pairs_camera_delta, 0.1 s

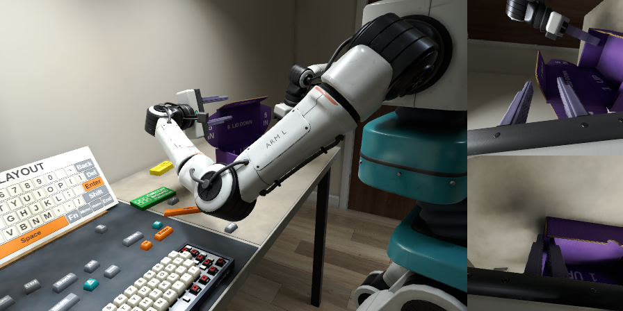R 169 -25 1020, -15 85 51, -76 23 -61, 9. L -26 -145 891, 59 -24 77, 20 97 15, 50. Base. Camera 367, -4 -94 -33

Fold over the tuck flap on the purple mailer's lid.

R: position x=+1 y=+4 z=+1 rotation rx=-0.6 ry=+0.1 rz=-0.2 grip=-9 | L: position x=-30 y=+8 z=-23 rotation rx=-0.8 ry=+0.3 rz=-0.4 | base forward=+0 left=+0 turn_left=+0.0
